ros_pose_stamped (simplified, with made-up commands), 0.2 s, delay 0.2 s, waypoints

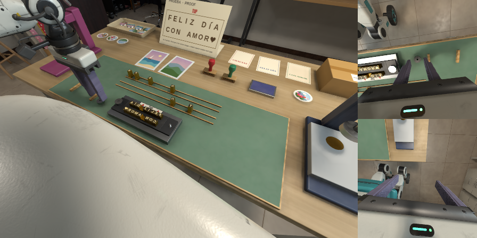R 270 -336 1039, 0 0 -100, 0 -100 0, 128. L 276 500 810, 0 0 -100, -12 99 0, 44. Base. Head 35 53. Camera 131 43 1171, 49 35 -80, 58 -82 0
right_pose: {position: {x: 0.2704, y: -0.3361, z: 1.0391}, orientation: {x: -1.000, y: 0.000, z: 0.000, w: 0.000}}
right_gripper: {position: 0.1280}
left_pose: {position: {x: 0.2763, y: 0.4999, z: 0.8097}, orientation: {x: 0.062, y: -0.998, z: -0.001, w: 0.001}}
left_gripper: {position: 0.0442}
base: {forward: 0.0000, left: 0.0000, turn_left: 0.000}
head: {pan: 0.613, tilt: 0.924}

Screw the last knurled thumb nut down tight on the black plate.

right_pose: {position: {x: 0.2702, y: -0.3362, z: 1.0395}, orientation: {x: -1.000, y: 0.000, z: 0.000, w: 0.000}}
left_pose: {position: {x: 0.2735, y: 0.5004, z: 0.7837}, orientation: {x: 0.062, y: -0.998, z: -0.001, w: 0.000}}
left_gripper: {position: 0.0042}
base: {forward: -0.0004, left: -0.0001, turn_left: 0.000}
